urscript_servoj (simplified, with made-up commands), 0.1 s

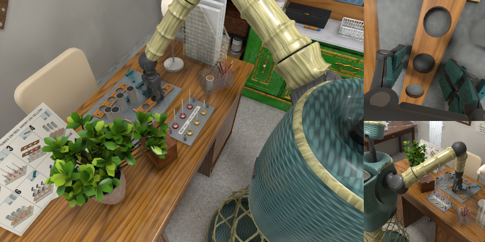R joints 125 32 10 100 -52 -34 -47, 724 -400 42, 0 0 -100, 95 -32 0, 72. Torso joints 646. Base. Camera 296 335 942, 21 -56 -80, -95 -32 -3
servoj([2.1862, 0.5634, 0.1666, 1.7515, -0.9025, -0.5958, -0.8162])
rq_move(91)
set_torso([0.646])
set_base([0.000, 0.000, 0.0000])

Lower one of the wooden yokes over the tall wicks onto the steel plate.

servoj([2.1659, 0.5596, 0.1660, 1.7442, -0.9064, -0.5781, -0.8159])
set_base([0.000, 0.000, -0.0004])
